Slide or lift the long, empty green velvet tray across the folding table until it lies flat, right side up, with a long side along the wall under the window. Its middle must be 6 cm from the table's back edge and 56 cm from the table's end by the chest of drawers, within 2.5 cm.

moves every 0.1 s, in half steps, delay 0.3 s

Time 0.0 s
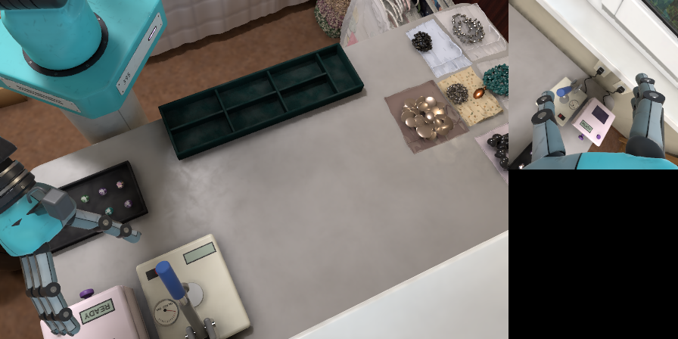C569 R455619260557562445462461416106t500436622i519562623m500562623r481562623

hold
Rr500502499
Rr500509496
Rr500512494
Rr500519488
Rr500515490
Rr500511492
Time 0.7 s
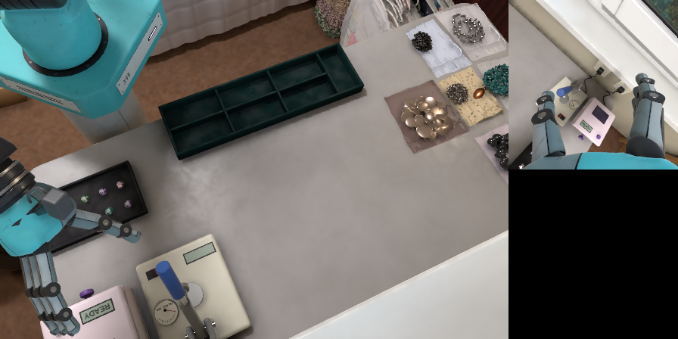C569 R455619260557562445462461416106t500436622i519562623m500562623r481565622

Rr500506495
hold
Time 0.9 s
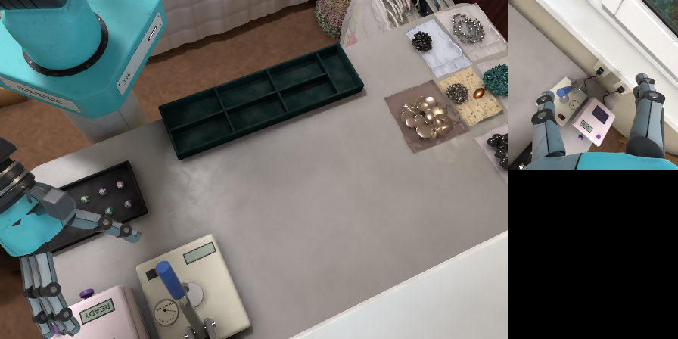C569 R455619260557562445462461416106t500436622i519562623m500562623r481575617

hold
R514508504t500504500i500496500m500496500
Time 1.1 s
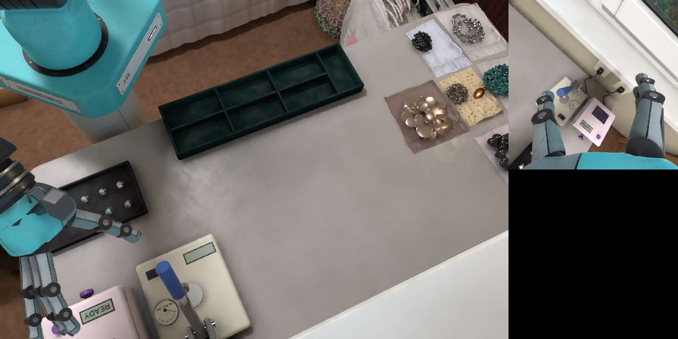C569 R455619260557562445462461416106t500436622i519562623m500562623r481584611

R538522511498498504500t500507500i500493500m500493500
R562538519498496506500t500510500i500491500m500491500
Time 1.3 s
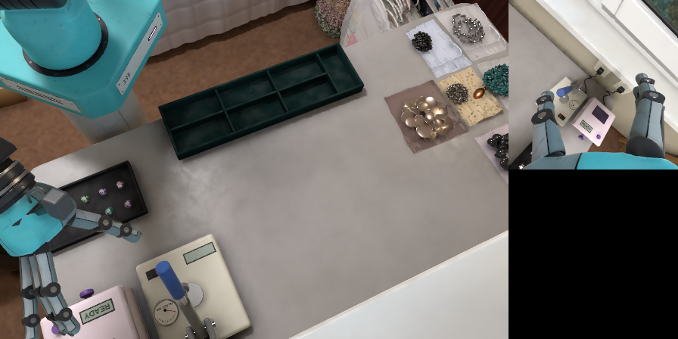C569 R455619260557562445462461416106t500436622i519562623m500562623r481586609

R577546528498494506500t500511500i500490500m500490500
R583552538498494506500t500509499i500490499m500490499
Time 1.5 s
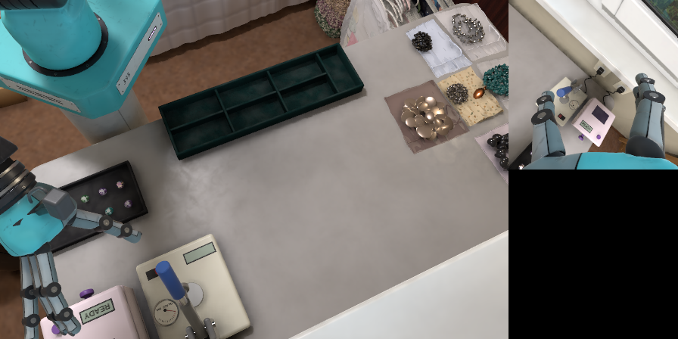C569 R456620260557562445462461416106t500437622i519561623m500561623r481586609

R587554546496492508500t500508499i500489499m500489499
R585554554498492508500t500506500i500489500m500489500
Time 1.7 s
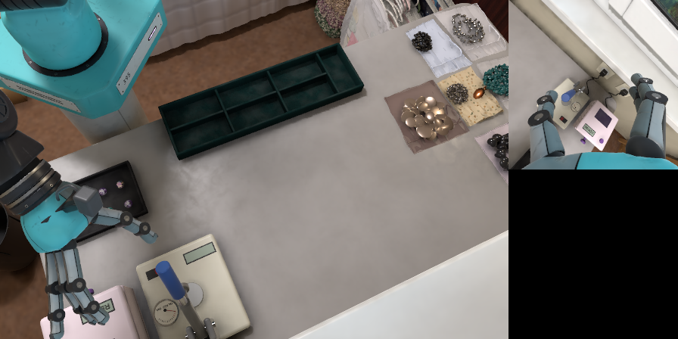C569 R462624262556562445464459416098t500443622i519555624m500555624r481586609

R581552558498494508500t500506500i500489500m500489500
R577554564498494508500t500507500i500489500m500489500
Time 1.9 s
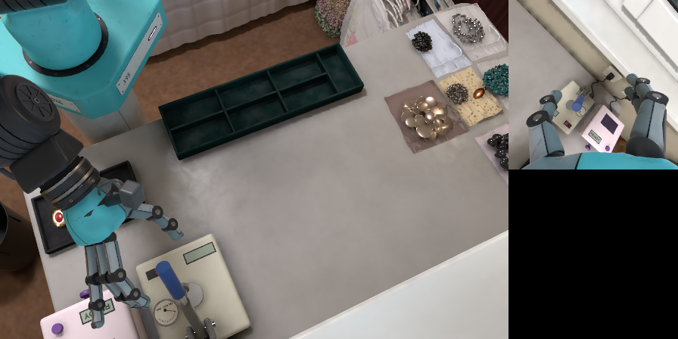C569 R471629265556563446466458416085t500449622i519549623m500549623r481586609

R573554570496494508500t500508500i500489500m500489500
R568552575496494506500t500509500i500495500m500495500
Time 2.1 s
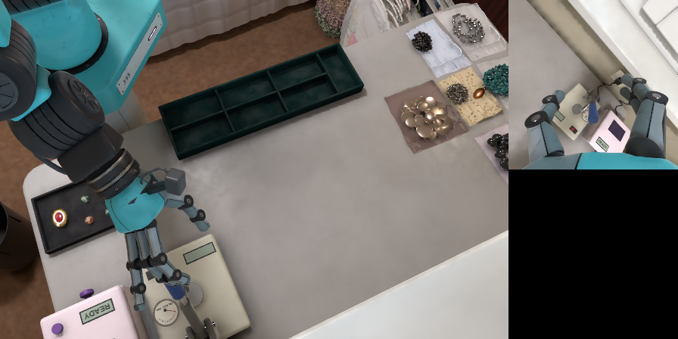C569 R480635271556564447470456415075t500452622i519542623m500542623r481586609

R564552581498492506500t500509500i500496500m500496500
R556552583498492508500t500509500
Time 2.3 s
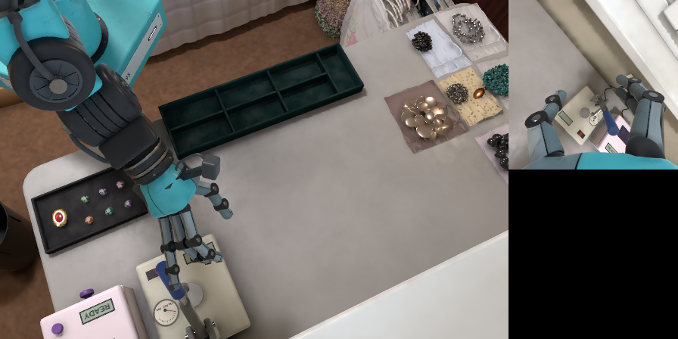C569 R488640277555565448473455415065t500455622i519536623m500536623r481586609

R550552585498494508500t500502500i500499500m500499500
R546550591496494506500t500508499i500491499m500491499r500499501
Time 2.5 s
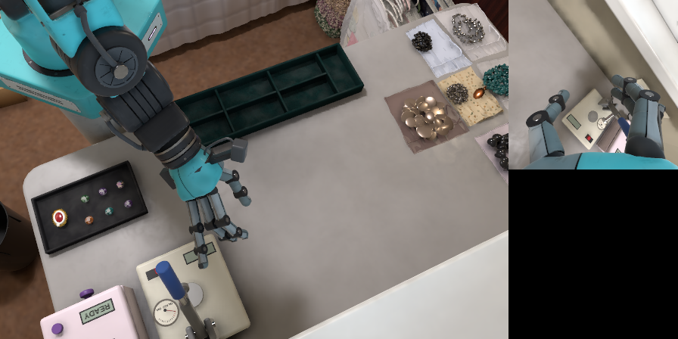C569 R495646285555566448476453415056t500460622i519531623m500531623r481586609

R540550593496494506500t500501499i500499500m500499500r500500499
R534550595498494506500t500504499
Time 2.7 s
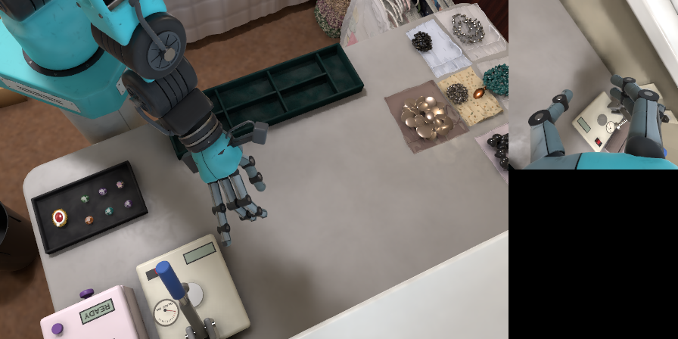C569 R501651294555567449480452415050t500464622i519529623m500529623r481586609

R526550599498494508500t500502500
R520550600496494508500r500502498
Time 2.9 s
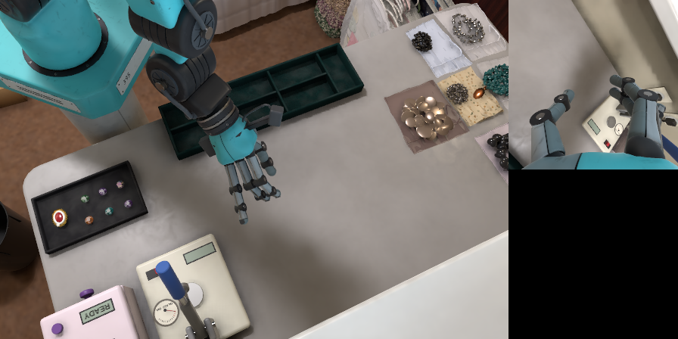C569 R506657303554567450483450415046t500466622i519528623m500528623r481586609

R514548602496494506500r500502498
R506548602498494506500r500502498
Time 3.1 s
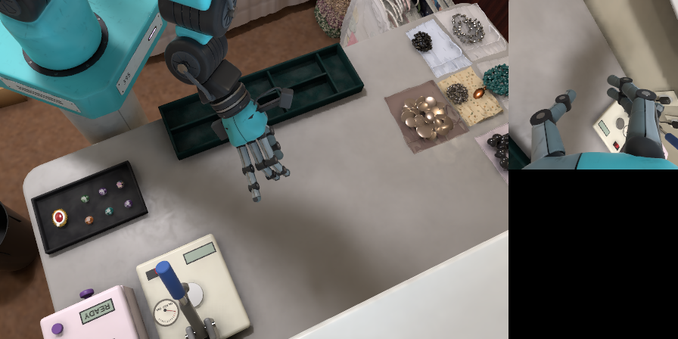C569 R510662313554568451486449415043t500468622i519526623m500526623r481584610

R498546602498494506500
R492544604498492506500r500502498
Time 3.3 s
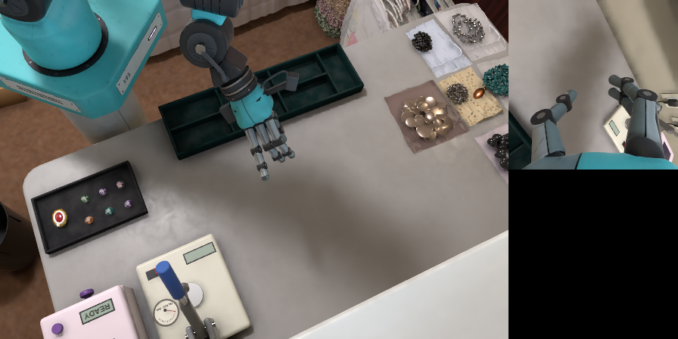C569 R512667324553569451490448415043t500470622i519528623m500528623r481583611

R486542604496492506500r500502498
R478540602496492508500r500504496
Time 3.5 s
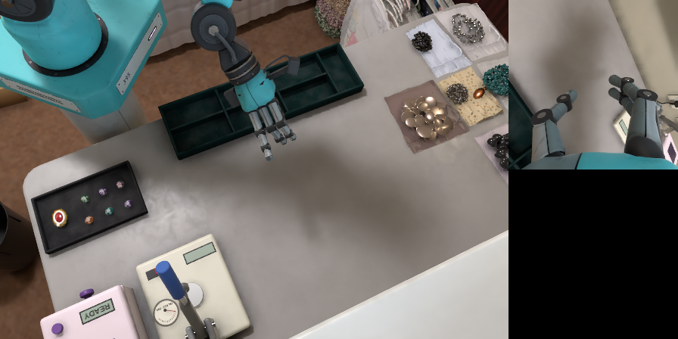C569 R513672335553570452493447415043t500470622i519528623m500528623r481583612

R470538601498492508500
R460536599498492508500
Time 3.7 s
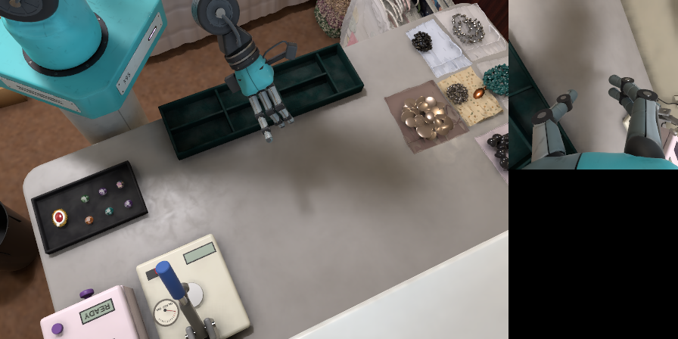C569 R512677346553571453496446416043t500470622i519528623m500528623r481582612

R454536595498492508500
R454538581498492506500
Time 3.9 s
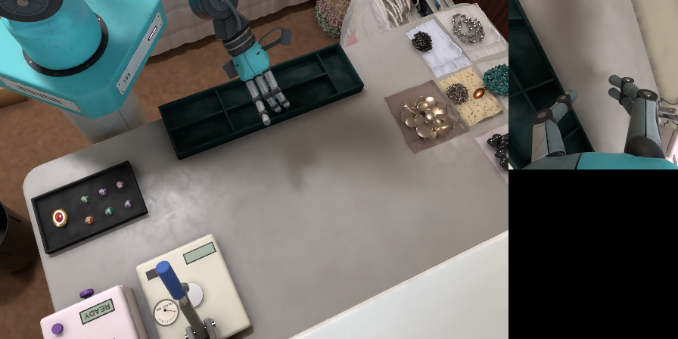C569 R510682357552571453500445417043t500470622i519528623m500528623r481582613

R457544565498494506500
R465544547498496506500
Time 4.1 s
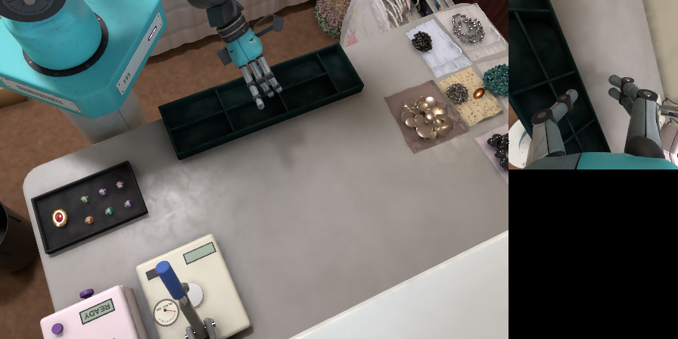C569 R506685367551573454504445417043t500470622i519528623m500528623r481582612

R475540531
R484528518500498502500
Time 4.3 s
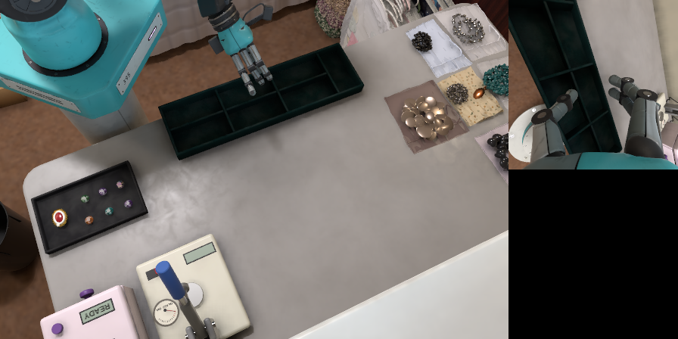C569 R501689376551573455508444418043t500470622i519528623m500528623r481582612

R492516510
hold
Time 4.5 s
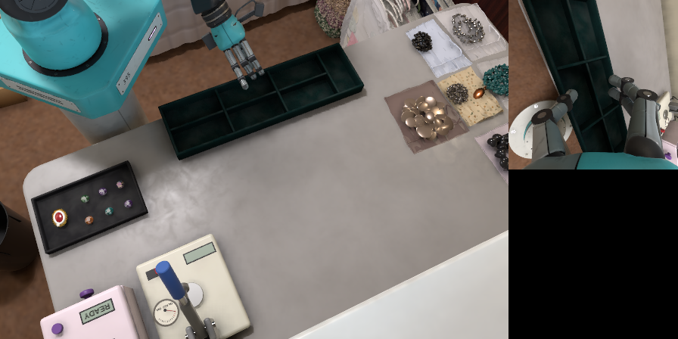C569 R497694382550574455510443418043t500470622i519528623m500528623r481582612

hold
R500502500
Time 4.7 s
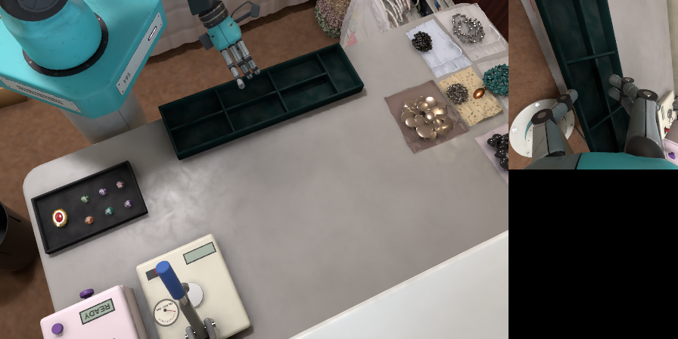C569 R495697384550574455511443418043t500470622i519528623m500528623r481582612

R502510506t500504500i500496500m500496500
R506520512t500505500i500495500m500495500
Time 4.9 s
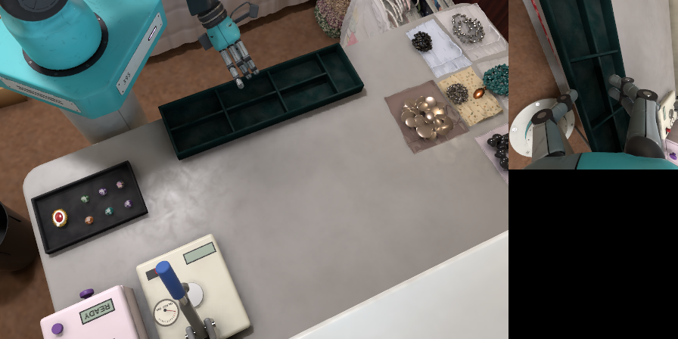C569 R494698384550574456512443418043t500470622i519528623m500528623r481582612

R508528514t500505500i500495500m500495500
R508532512t500505500i500495500m500495500
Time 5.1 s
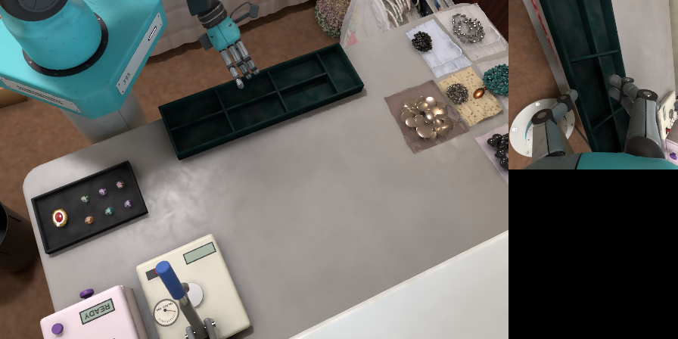C569 R494698384550574456512443418043t500470622i519528623m500528623r481582612

R508530510t500505500i500495500m500495500
R508526508t500505500i500495500m500495500
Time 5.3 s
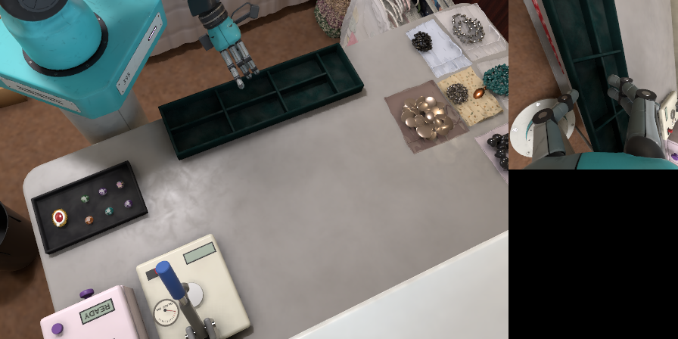C569 R495700386550574456512443418038t500472622i519525623m500525623r481582612

R508522506t500505500i500495500m500495500
R508520504t500505500i500495500m500495500
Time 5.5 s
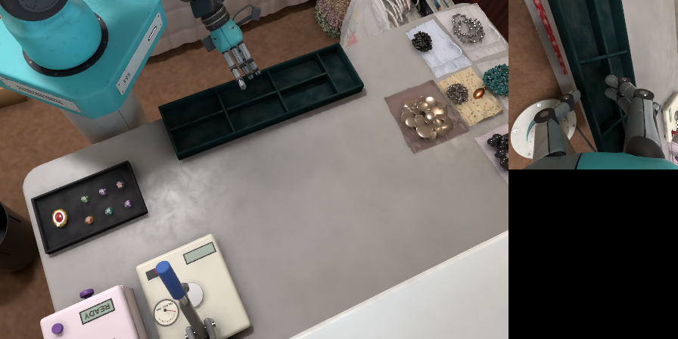C569 R496704387550574456512443418033t500475622i519523623m500523623r481582612

R508516502t500505500i500495500m500495500
R506514502t500505500i500495500m500495500
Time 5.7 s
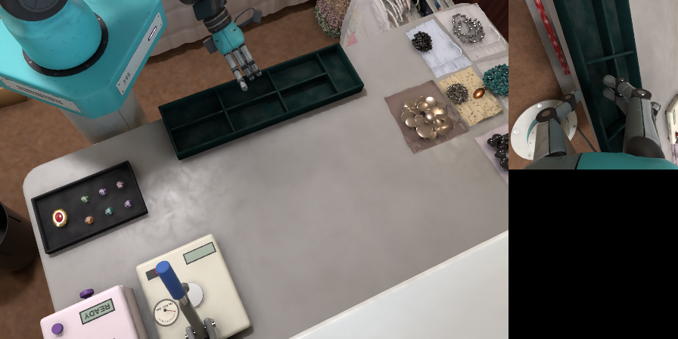C569 R497706388550574456512443418027t500478622i519520623m500520623r481582612

Rt500505500i500495500m500495500
Rt500505500i500495500m500495500
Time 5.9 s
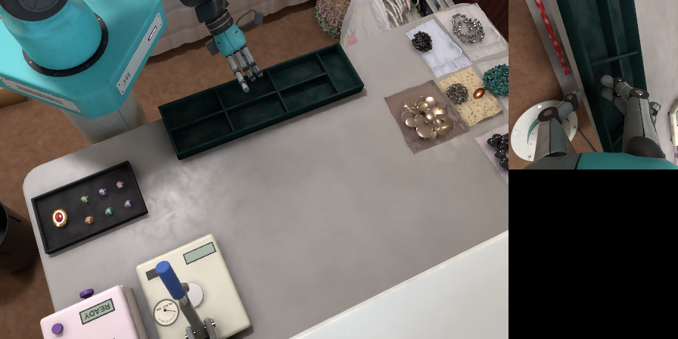C569 R497708388550574455512443418022t500480622i519517623m500517623r481582612

Rt500505500i500495500m500495500
Rt500505500i500500499m500500499
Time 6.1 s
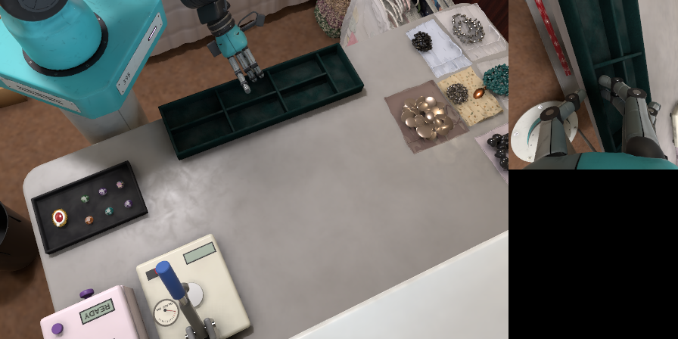C569 R498710389550574456512443418016t500483622i519514623m500514623r481582612

Rt500505500i500500499m500500499
Rt500506498i500493498m500493498
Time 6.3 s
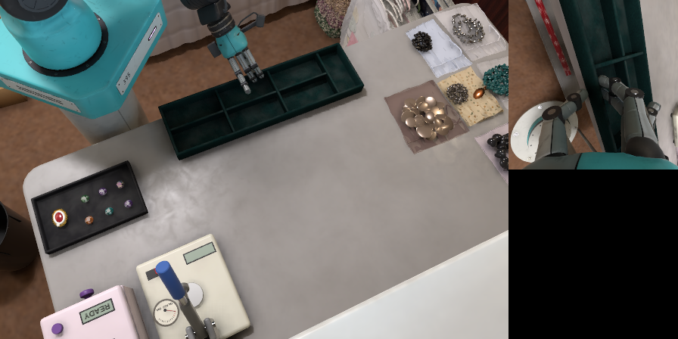C569 R498710389550574456512443418012t500486622i519512623m500512623r481582612

Rt500517491i500482493m500482493r500501499
Rt500527481i500474486m500474486r500499501
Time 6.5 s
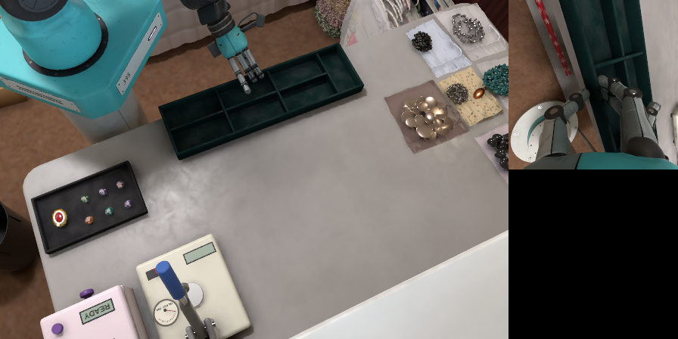C569 R498710389550574456512443418009t500488622i519512624m500511624r481582612

R500498500t500529478i500473484m500473484r500496503
R502488498t500528480i500473485r500496503
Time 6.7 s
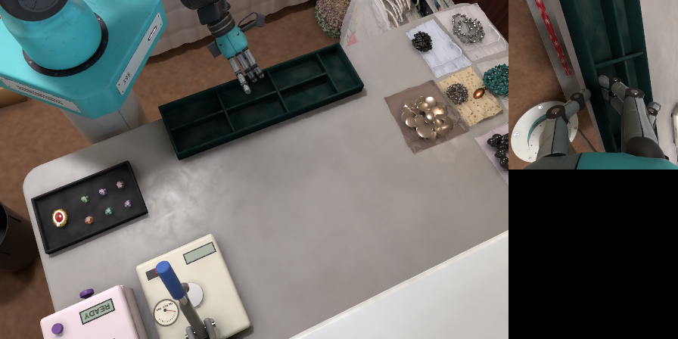C569 R498710389550574456512443418008t500489622i519512623m500512623r481582612

R502474496m500473485r500496503
R504460492500502500500i500475486m500472484r500495503
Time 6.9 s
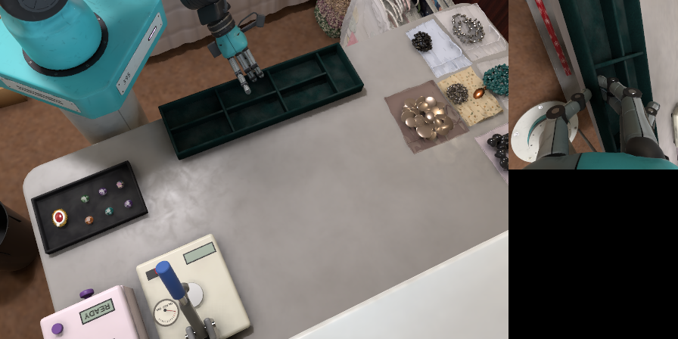C569 R498710389550574456512444418004t500491621i519509623m500509623r481581613

R506452490i500477487r500497502
R508446484500504500500
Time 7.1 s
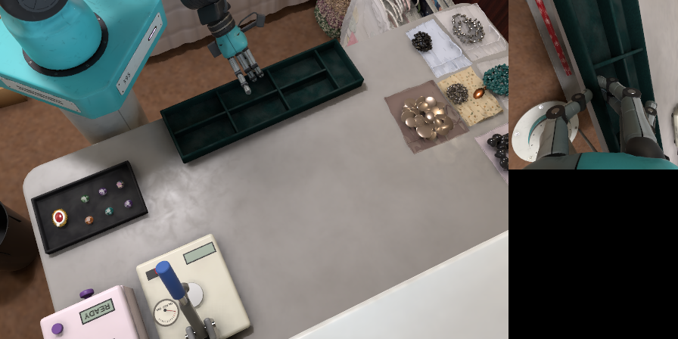C569 R498710389550575456512444418003t500492620i519508622m500510623r481579615

R510446480500504500500i500478487r500497502
R512452476500504502500
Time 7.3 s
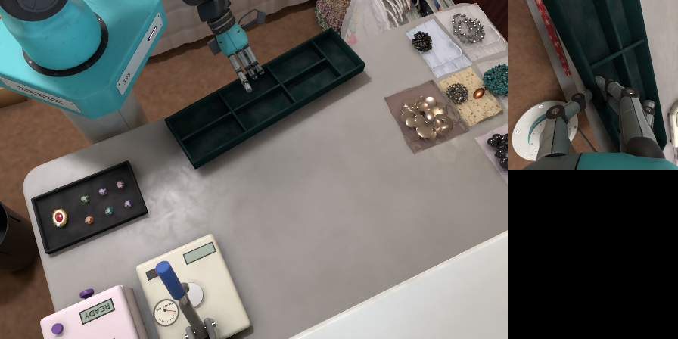C569 R499706388550575456512444418003t500491620i519506622m500510623r481576617

R512462478500504500500
R508476486500502500500
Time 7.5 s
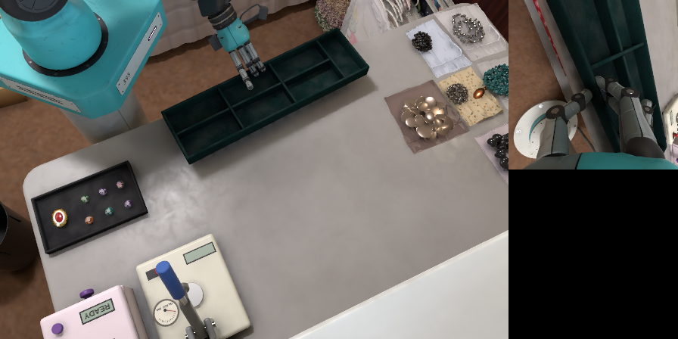C569 R499701386549575456511445417003t500491620i519507622m500509623r481575617

hold
R500498500
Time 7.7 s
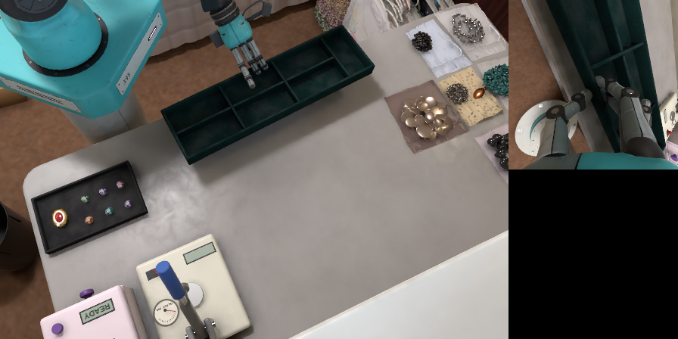C569 R501696384548576456510446417003t500491620i519507622m500509623r481573619

hold
R502498498
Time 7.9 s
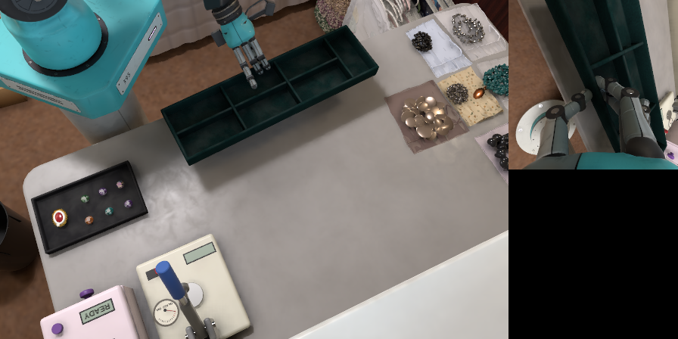C569 R502693382547576456509446416003t500491620i519507622m500509623r481572619

R512498482
R525498463498502498500
